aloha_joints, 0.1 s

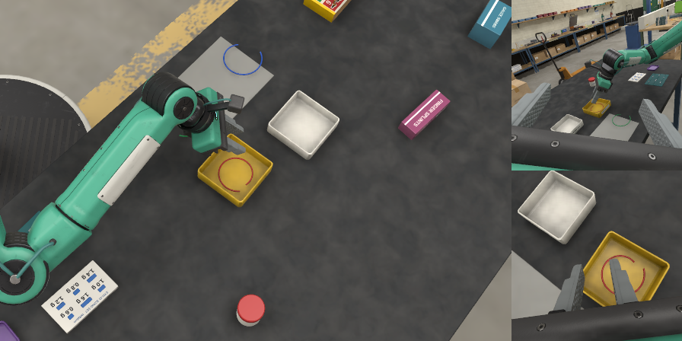R joints 41 40 -46 112 -147 82 44, 649 -217 89, 60 7 -80, 10 -99 0, 32. L joints 37 22 3 102 109 -91 116, 572 195 347, 2 -100 -7, -92 0 -39, 110. Torso joints 636. Camera 575 -796 1235, 9 41 -91, 100 1 10
[0.649, 0.392, 0.061, 1.782, 1.902, -1.583, 2.031, 1.00, 0.722, 0.705, -0.797, 1.950, -2.565, 1.422, 0.760, 0.29, 0.636]

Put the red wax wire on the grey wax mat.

[0.649, 0.392, 0.061, 1.783, 1.902, -1.583, 2.031, 1.00, 0.709, 0.709, -0.800, 1.942, -2.569, 1.399, 0.751, 0.14, 0.636]
